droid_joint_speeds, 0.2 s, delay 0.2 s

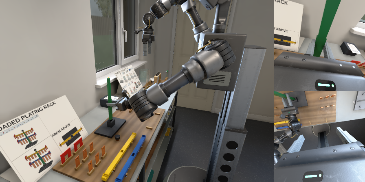R joints 151 -1 -135 105 -30 49 -162, 455 -51 510, 0 0 -100, 0 -100 0, 110. L joints 56 26 -116 93 69 -53 50, 646 155 200, 98 -8 -17, -8 -100 0, 28. Torso joints 851. Base. Camera 195 1021 654, 28 -89 -36, -95 -30 1

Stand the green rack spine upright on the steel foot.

[0.00, 0.00, 0.00, -0.01, 0.00, 0.01, -0.01, 0.00, -0.12, -0.06, 0.00, -0.24, -0.08, 0.12, 0.17, 1.00, -0.003, 0.000, 0.000, 0.00]
